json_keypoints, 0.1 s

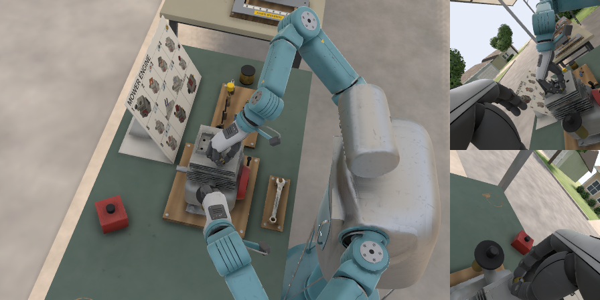R 480 -25 1016, 0 -1 -100, 89 45 0, 6, tips 14 36 124, 22 56 125, 4 58 125. L 479 211 1127, 13 -32 -94, -35 87 -34, 82, tips 15 2 125, 21 -96 126, 4 -96 125. Base. Camera 459 779 2169, 1 -59 -81, -99 -14 9
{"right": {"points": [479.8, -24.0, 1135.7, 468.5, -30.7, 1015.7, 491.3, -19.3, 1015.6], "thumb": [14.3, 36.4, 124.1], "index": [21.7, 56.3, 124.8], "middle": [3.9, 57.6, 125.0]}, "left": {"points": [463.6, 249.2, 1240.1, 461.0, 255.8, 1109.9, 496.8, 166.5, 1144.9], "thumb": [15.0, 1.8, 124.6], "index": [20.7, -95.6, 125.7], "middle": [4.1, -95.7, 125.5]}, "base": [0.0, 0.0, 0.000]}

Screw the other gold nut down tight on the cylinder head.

{"right": {"points": [482.2, -24.4, 1135.5, 471.7, -23.9, 1015.6, 491.7, -24.5, 1015.5], "thumb": [17.3, 44.8, 121.6], "index": [20.5, 52.3, 123.3], "middle": [4.2, 53.6, 123.3]}, "left": {"points": [463.7, 249.3, 1240.2, 461.2, 255.9, 1109.9, 497.0, 166.6, 1145.0], "thumb": [15.0, 2.2, 124.8], "index": [20.7, -95.8, 125.7], "middle": [4.1, -96.2, 125.5]}}
